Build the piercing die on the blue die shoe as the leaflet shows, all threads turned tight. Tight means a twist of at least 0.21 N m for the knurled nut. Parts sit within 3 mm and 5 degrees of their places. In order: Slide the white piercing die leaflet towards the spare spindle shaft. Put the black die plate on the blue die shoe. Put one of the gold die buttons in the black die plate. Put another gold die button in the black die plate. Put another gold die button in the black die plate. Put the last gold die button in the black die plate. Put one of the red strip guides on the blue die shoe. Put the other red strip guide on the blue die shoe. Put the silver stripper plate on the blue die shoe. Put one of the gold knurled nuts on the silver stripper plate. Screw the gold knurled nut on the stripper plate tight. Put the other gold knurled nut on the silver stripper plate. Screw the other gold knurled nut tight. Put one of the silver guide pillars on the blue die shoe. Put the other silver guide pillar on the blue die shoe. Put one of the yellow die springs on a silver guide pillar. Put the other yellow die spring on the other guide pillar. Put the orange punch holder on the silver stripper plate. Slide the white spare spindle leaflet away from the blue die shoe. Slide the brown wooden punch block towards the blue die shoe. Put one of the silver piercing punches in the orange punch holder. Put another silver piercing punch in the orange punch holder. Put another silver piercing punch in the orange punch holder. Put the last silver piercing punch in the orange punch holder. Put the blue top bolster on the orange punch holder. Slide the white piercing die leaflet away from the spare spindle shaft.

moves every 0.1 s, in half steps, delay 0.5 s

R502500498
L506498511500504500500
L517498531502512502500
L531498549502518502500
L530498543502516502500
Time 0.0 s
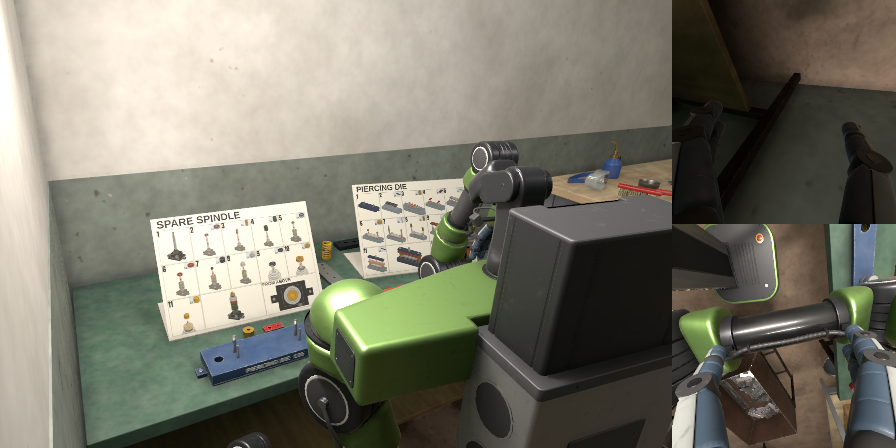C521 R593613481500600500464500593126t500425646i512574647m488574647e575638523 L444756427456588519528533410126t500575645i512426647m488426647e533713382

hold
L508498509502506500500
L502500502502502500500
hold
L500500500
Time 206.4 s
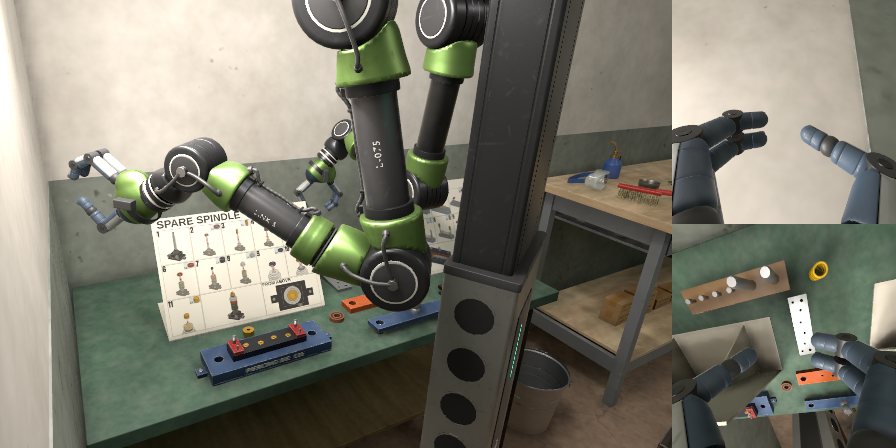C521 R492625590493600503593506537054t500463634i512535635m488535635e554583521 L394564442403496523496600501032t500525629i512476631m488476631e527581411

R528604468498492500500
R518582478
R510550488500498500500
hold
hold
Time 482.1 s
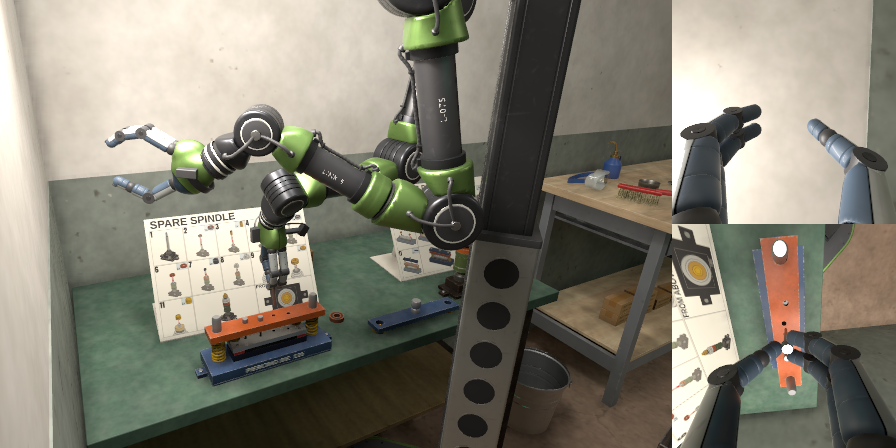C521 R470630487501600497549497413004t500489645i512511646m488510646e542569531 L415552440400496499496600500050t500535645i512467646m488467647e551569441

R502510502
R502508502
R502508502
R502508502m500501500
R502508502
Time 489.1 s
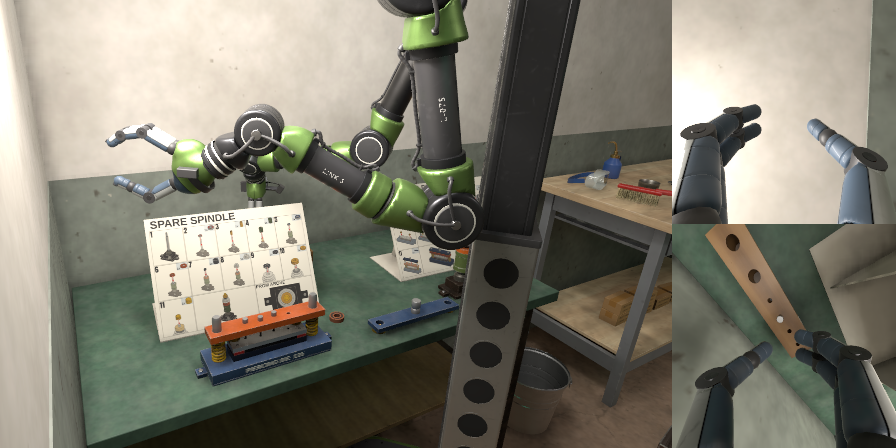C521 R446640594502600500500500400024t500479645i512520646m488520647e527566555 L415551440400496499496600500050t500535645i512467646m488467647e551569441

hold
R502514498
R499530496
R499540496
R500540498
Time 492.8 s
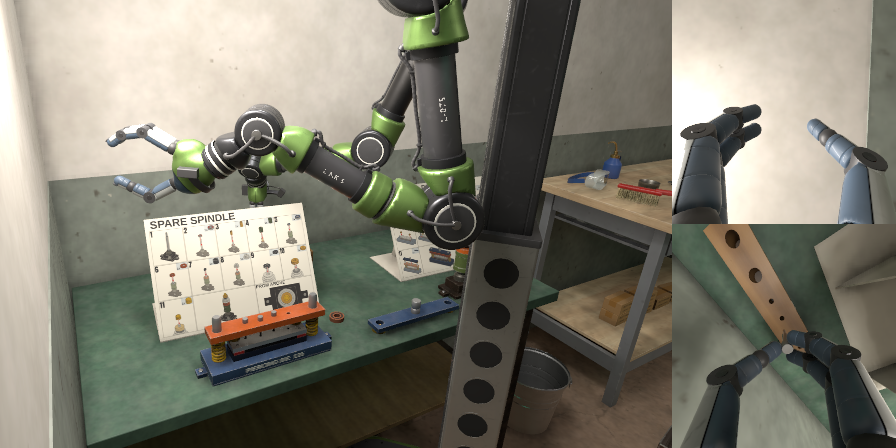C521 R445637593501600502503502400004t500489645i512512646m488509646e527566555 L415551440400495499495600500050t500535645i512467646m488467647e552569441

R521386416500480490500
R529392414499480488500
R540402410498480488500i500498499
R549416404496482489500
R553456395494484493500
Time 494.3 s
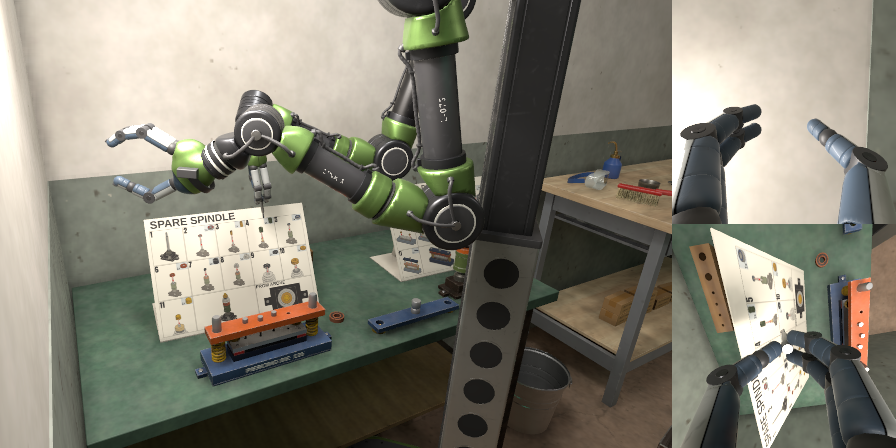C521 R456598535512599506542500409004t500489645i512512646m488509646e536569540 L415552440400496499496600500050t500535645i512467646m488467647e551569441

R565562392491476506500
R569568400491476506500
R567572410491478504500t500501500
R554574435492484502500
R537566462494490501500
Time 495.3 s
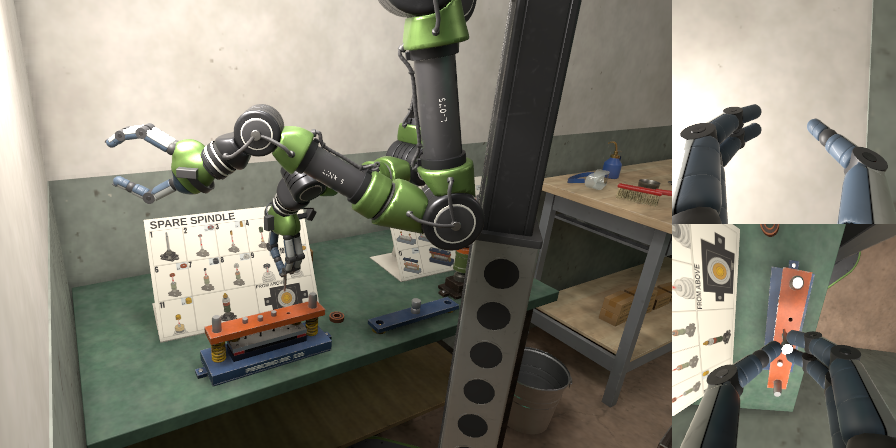C521 R477625491502600498569497428004t500489645i512512646m488509646e550571538 L415552440400496499496600500050t500535645i512467646m488467647e551569441

hold
R502512500498500498500
R502524500497500497500
R502528502
R502524502
R500516502
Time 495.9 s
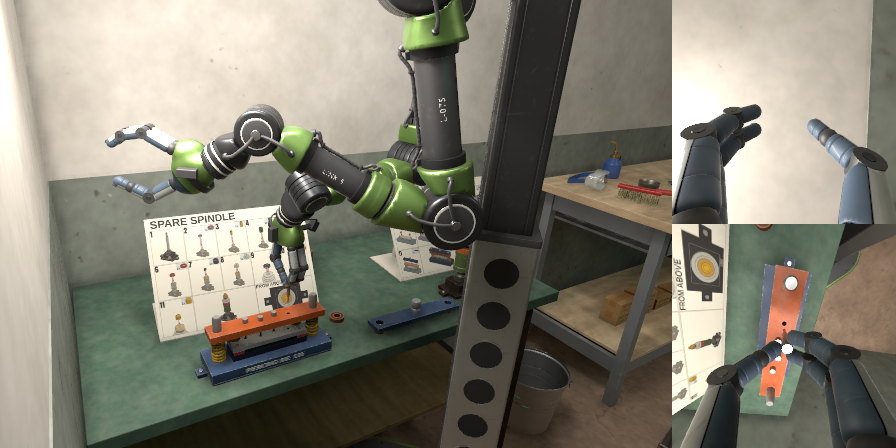C521 R478629490502600497570496429004t500489645i512512646m488509646e551571539 L415552440400496499496600500050t500535645i512467646m488467647e551569441

R500512502
R502510502m500498499
R502508502
R502508502
R502508500m500499500
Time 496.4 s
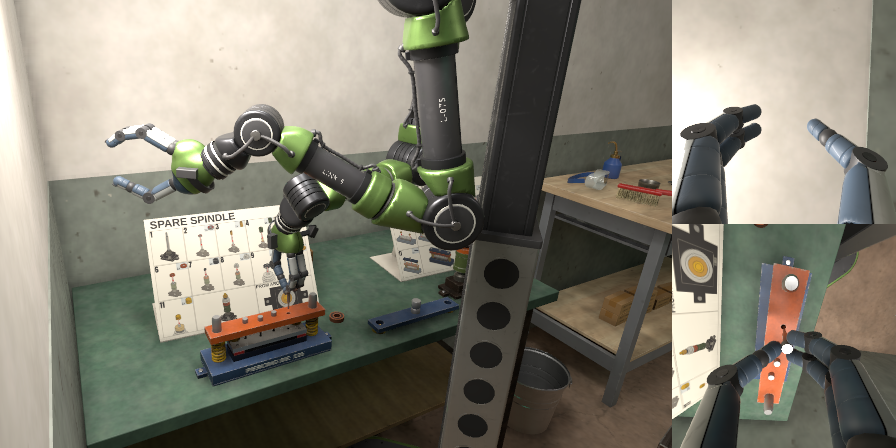C521 R478634489504600496570494429004t500489645i512512646m488509646e551571539 L415552440400496499496600500050t500535645i512467646m488467647e551569441

R502510500
R502510500
hold
Rt500502499
R502500502
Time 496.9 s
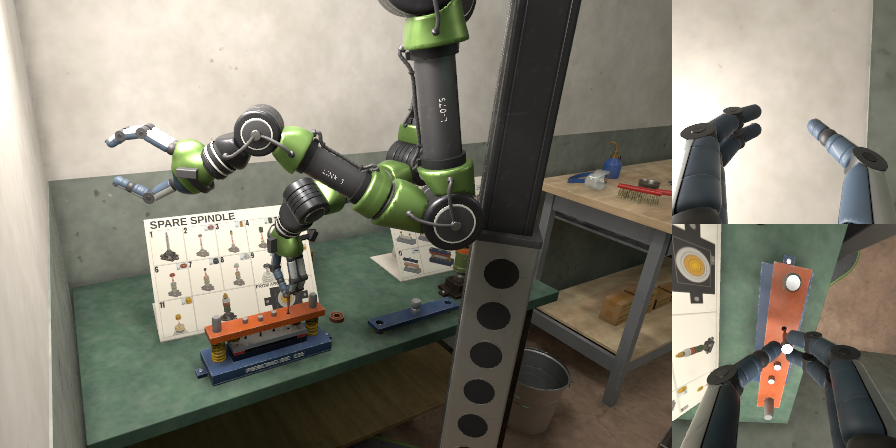C521 R478636490504600496570494429004t500489645i512512646m488509646e550571538 L415552440400496499496600500050t500535645i512467646m488467647e551569441

hold
Rt500501500
Rm500498499
R502506502
R502516502
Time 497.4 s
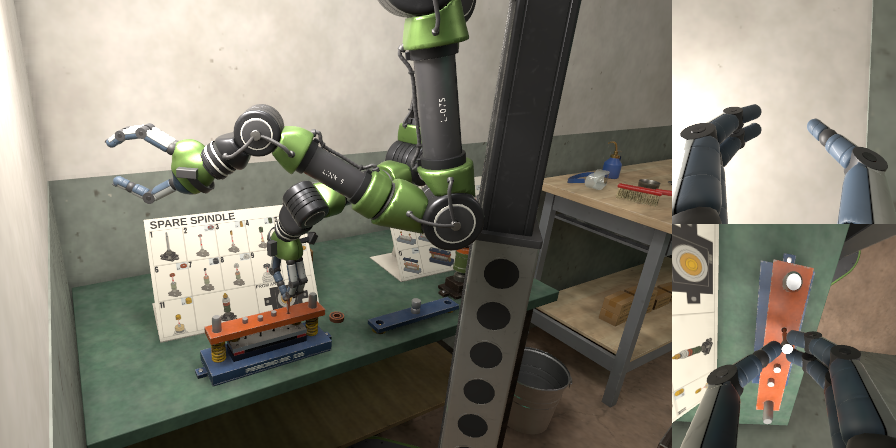C521 R478637489504600496570494429004t500489645i512512646m488509647e550571538 L415552440400496499496600500050t500535645i512467646m488467647e551569441

R502528502
R502534500t500502499
R502534500
R502532500
R502528500
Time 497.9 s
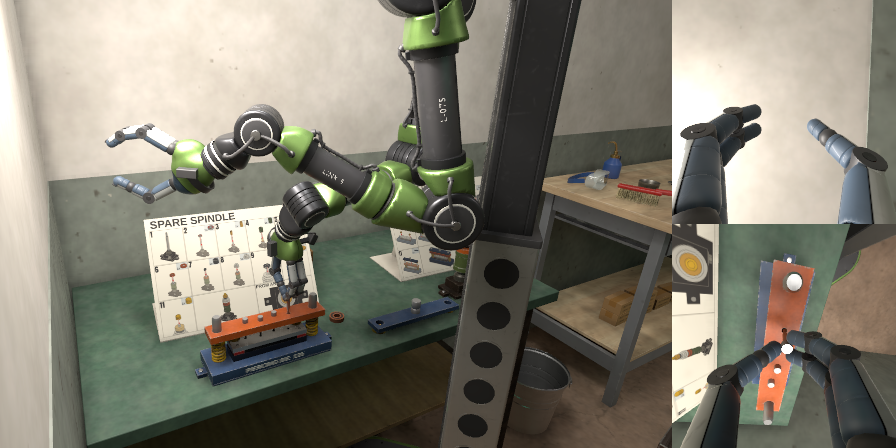C521 R478638490504600496570494429004t500489645i512512646m488509646e550571538 L415552440400496499496600500050t500535645i512467646m488467647e551569441

R502522502
R502514502
hold
hold
hold
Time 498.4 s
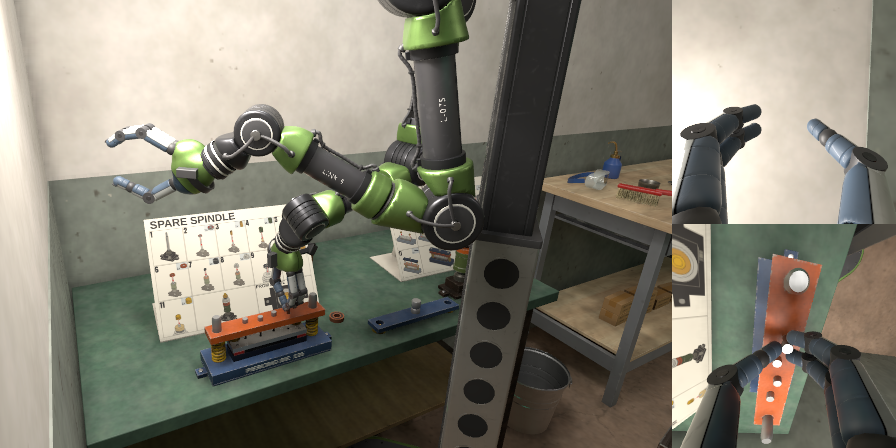C521 R478645489504600496570494429003t500489645i512512646m488509646e549571537 L415552440400496499496600500050t500535645i512467646m488467647e551569441

Rt500501500m500499500
hold
Rt500499500i500501500m500501500
Rt500498500i500502500m500502500
Rt500496500i500504500m500504500
Rt500495500i500505500m500505500
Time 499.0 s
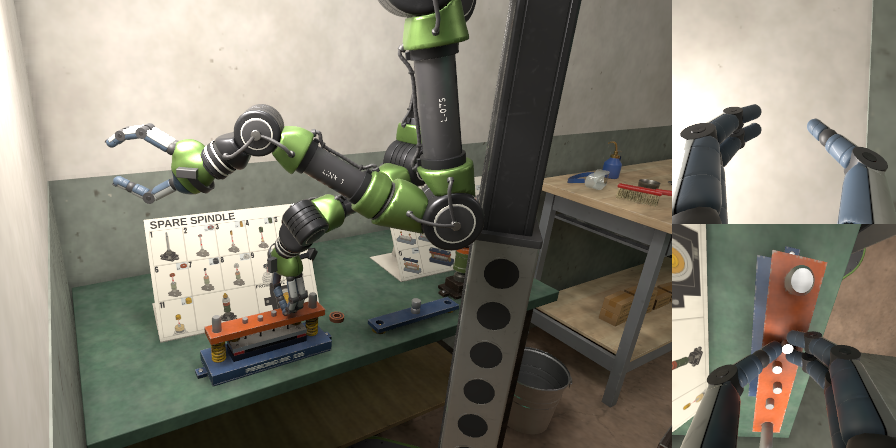C521 R478647489504600496570494429003t500489645i512512646m488509646e549571537 L415552440400496499496600500050t500535645i512467646m488467647e551569441

Rt500493500m500507500
Rt500492501
Rt500493501
Ri500501500
Rt500496501
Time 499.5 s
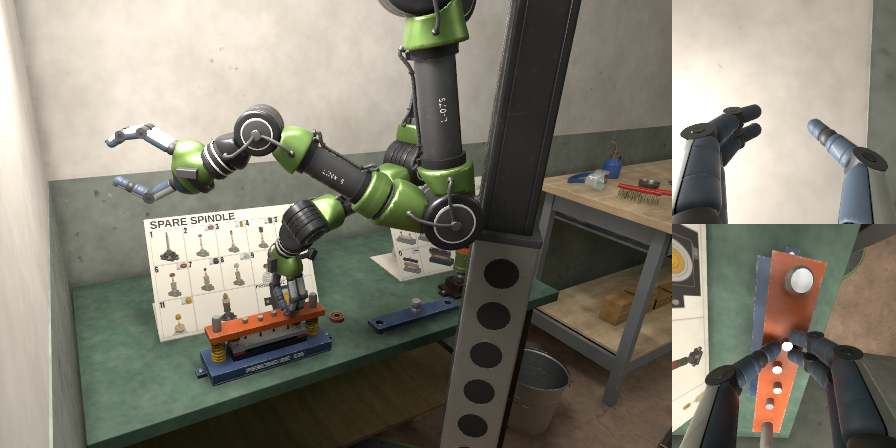C521 R478647489504600496570494429008t500487645i512514646m488511647e549571537 L415552440400496499496600500050t500535645i512467646m488467647e551569441

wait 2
R502476502t500498501
R505452503498504500500t500493501i500505500m500506500
R519434512492520500500t500490500i500511500m500511500
R536434527488538501500t500493500m500510500
R553450540484554499500
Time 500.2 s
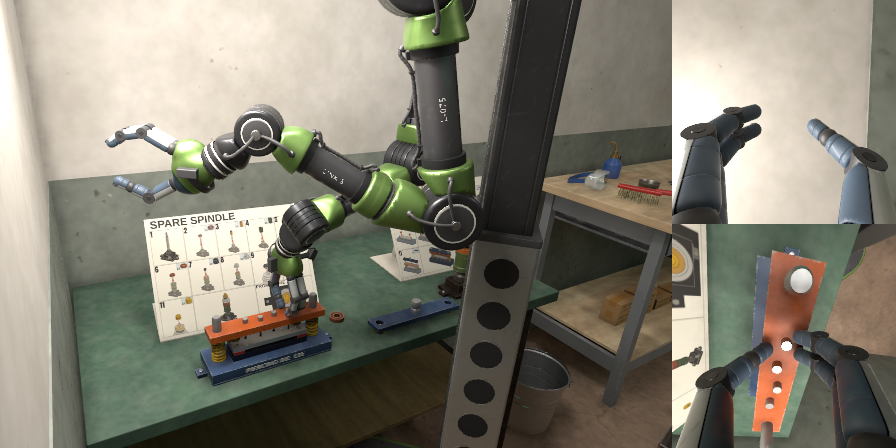C521 R478647489504600496570495429021t500479645i512518647m488518647e549571537 L415552440400496499496600500050t500535645i512467646m488467647e551569441

R559466545482562500500
R561482548482568500500
R559490549484570499500
R557496549485572497500
R555500550487570497500
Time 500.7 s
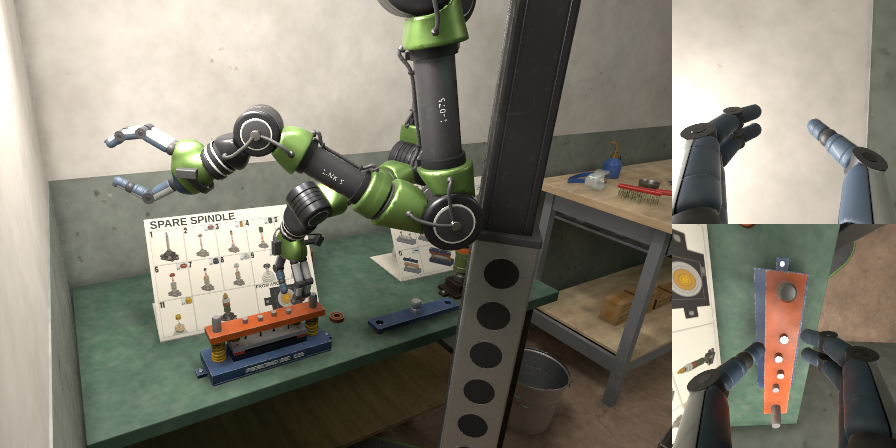C521 R481637492503600491560491420040t500470646i512527647m488527647e552571540 L415552440400496499496600500050t500535645i512467646m488467647e551569441

R555504550489570496500
R554508550491570496500
R551512548492572493500
R548516545492570491500
R540518534494560491500
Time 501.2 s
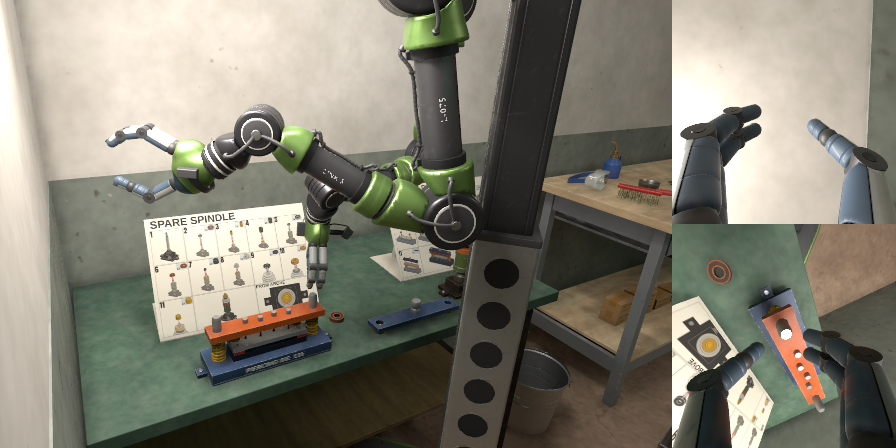C521 R493634501495598479516480403042t500470646i512529647m488529647e563572551 L415551440400496499496600500050t500535645i512467646m488467647e551569441

R532518524494546493500
R519512514497528495500
hold
hold
hold
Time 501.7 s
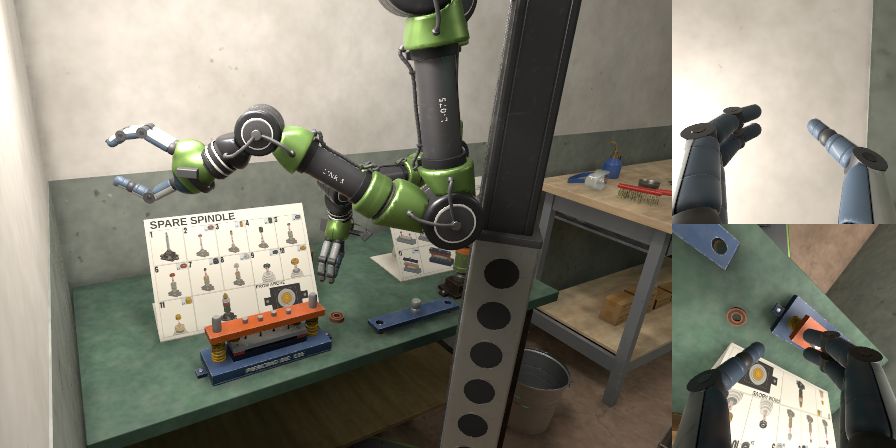C521 R504636511487596477466474410042t500470646i512529647m488529647e574570558 L415551440400496499496600500050t500535645i512467646m488467647e551569441

hold
hold
R500500500
R500500498
hold
hold
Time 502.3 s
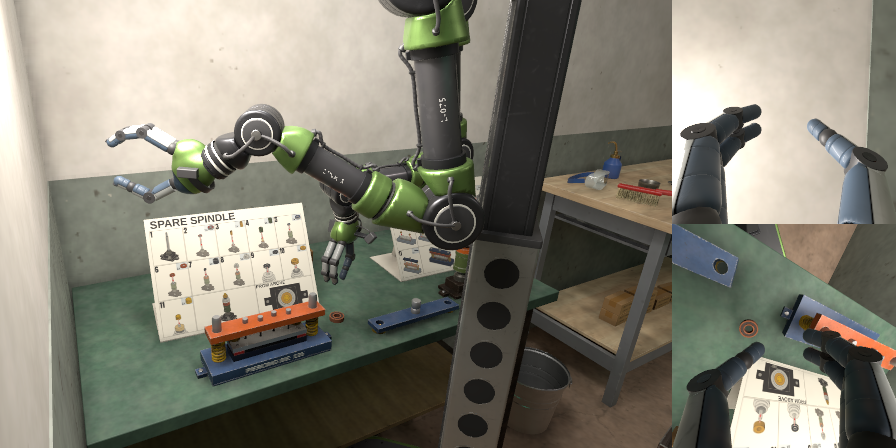C521 R507638513486596477451473417042t500470646i512529647m488529647e577569559 L415551440400496499496600500050t500535645i512467646m488467647e551569441

hold
B499500500
B491497501
B477493502
B463489502
B453486503
B450484503
R507500503500500502500 B453485503
